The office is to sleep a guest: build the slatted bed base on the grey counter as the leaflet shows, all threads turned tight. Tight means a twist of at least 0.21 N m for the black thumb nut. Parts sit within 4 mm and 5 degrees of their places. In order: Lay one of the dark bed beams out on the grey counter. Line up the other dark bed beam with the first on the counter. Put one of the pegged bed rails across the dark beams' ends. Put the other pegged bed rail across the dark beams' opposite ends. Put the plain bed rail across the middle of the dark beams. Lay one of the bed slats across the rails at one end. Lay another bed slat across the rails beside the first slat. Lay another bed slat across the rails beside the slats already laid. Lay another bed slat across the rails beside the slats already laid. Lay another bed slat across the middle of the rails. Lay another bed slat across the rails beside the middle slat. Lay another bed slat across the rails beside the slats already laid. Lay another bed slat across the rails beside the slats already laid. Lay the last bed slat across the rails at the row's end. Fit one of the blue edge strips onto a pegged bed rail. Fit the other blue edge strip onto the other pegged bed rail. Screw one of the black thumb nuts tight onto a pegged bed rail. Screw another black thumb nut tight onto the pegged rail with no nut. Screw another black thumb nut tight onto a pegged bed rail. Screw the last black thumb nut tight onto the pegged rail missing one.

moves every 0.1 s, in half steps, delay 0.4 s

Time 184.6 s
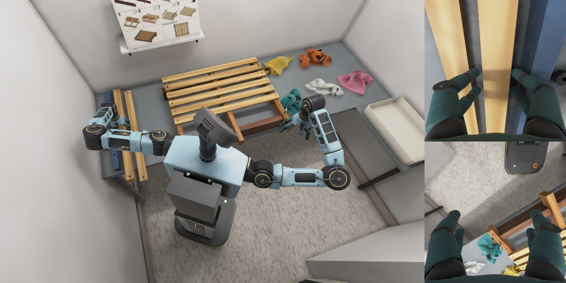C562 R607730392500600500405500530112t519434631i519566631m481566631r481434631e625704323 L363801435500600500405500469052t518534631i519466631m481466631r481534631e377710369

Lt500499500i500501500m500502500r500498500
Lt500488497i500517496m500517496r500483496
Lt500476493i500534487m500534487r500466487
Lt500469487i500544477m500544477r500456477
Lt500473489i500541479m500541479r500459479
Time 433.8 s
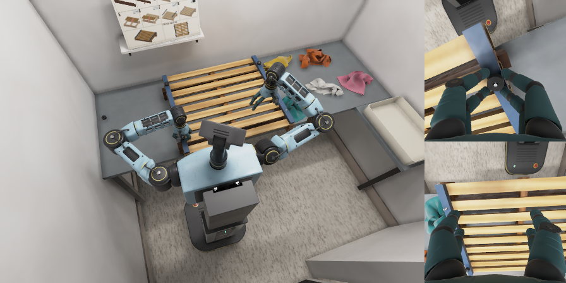C562 R574730435500600500404500473112t519434631i519566631m481566631r481434631e626704387 L464770405500600500400500509017t519517631i519483631m481483631r481516631e398718367

Lm500505500
Lt500494500i500505500m500506500r500495500
Lt500498499i500502499m500502499r500498499
Lt500494497i500508497m500508497r500492497
Lt500491495i500512494m500512494r500488494
L500498498500506500500t500494497i500508496m500509496r500492496
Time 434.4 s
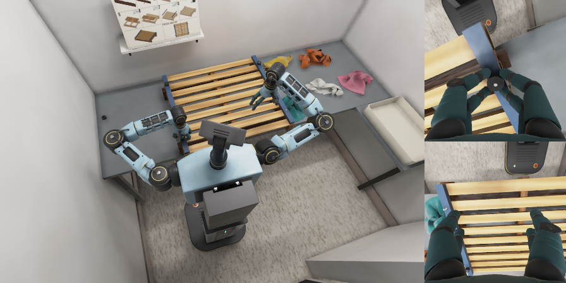C562 R574730435500600500404500473112t519434631i519566631m481566631r481434631e626704387 L464770405500600500400500509011t518513632i519486631m481485631r481514631e398718367

L500498498500538500500t500493497i500510495m500511495r500490496
L500498498500576500500t500490496i500514493m500515493r500486493
L500498498500606500500t500488495i500517491m500517491r500484492e498494500
L498496498500620500500t499491496i500516492
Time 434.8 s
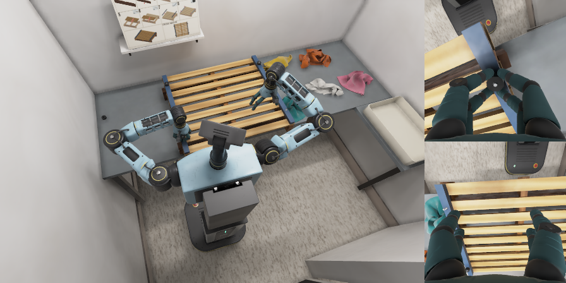C562 R574730435500600500404500473112t519434631i519566631m481566631r481434631e626704387 L464771405500600500400500509003t519510630i519491630m481490630r481509630e398718367

L498496498500624500500t499494497i500514493m500512494r500487493
L498496498500626500500t499496498i500513494m500509495r500488494
L498496498500626500500t499495497i500514493m500510495r500487493
L498496498500626500500t499493497i500518492m500511494r500483492
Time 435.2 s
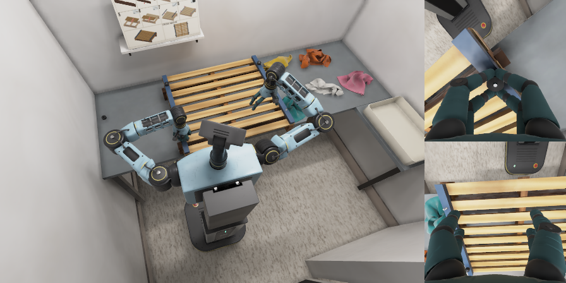C562 R574730435500600500404500473112t519434631i519566631m481566631r481434631e626704387 L464771405500600500408500540000t519506628i519492629m481494628r481507629e398718367

L498498498500626500500i500519491m500511494e500498500
L498496498500620500500i500518492m500509496r500484493
L498498498500588500500t498497499i500515493m500507497r500485494
L498496498502552500500t498502502i500511496m500501500r500490496
